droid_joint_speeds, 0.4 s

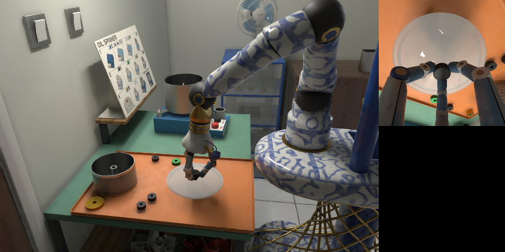R joints -83 39 -63 120 49 44 -19, 413 212 68, 11 1 -99, 98 17 11, 23, tips 0 -21 146, 17 10 146, -16 9 146. Torso joints 452. Base. Camera 279 945 594, 17 -88 -44, -98 -18 -4

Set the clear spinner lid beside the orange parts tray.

[0.04, 0.03, 0.07, 0.01, 0.05, -0.05, -0.03, 0.94, 0.000, 0.000, 0.000, 0.000, 0.000, 0.000, 0.000, 0.000, 0.000, 0.000, 0.000, 0.000, 0.000]
